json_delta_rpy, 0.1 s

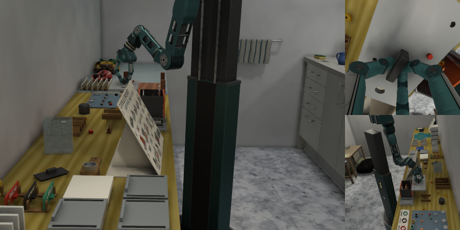R 64 -398 206, 1 1 -100, -70 72 0, 7, tips 0 -23 152, 6 3 150, -5 3 151. Base. Camera 1470 1143 620, -72 -63 -27, -66 75 3

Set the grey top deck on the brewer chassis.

{"arm": {"position": {"x": -7.9, "y": 19.5, "z": 7.8}, "grip": 0.13}}
